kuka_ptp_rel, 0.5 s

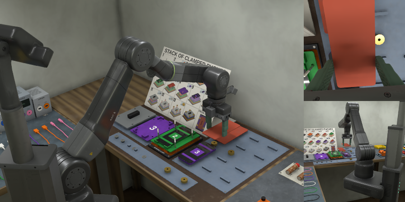R joints 42 52 60 0 68 -1, 481 -468 100, 0 0 -100, -66 -75 0, 71. Torso joints 472. Camera -1004 -496 1038, 87 16 -47, 15 -99 -7

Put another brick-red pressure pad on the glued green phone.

PTP_REL {A1 -9.50, A2 -7.96, A3 15.52, A4 0.03, A5 -7.55, A6 9.48}
GRIP(61.4)
